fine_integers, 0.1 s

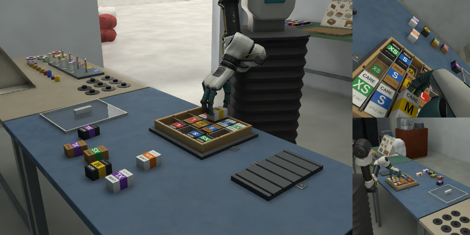R 474 -297 73, -1 -1 -100, 57 -82 0, 55, tips 15 12 124, 24 82 125, 7 82 126, -10 43 56, -22 42 51. Base. Camera 1587 -488 499, -93 4 -38, 5 100 -2
47424,-29661,7326,29922,9280,-223,5509,1514,1176,12427,2388,8178,12530,658,8192,12565,-1003,4310,5590,-2188,4231,5106,0,0,0

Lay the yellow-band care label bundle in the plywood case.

47399,-29716,5888,29927,9281,-203,4035,1607,2773,12228,2269,7468,12515,634,7347,12433,-1015,4338,5574,-2131,4156,5175,2,-5,6
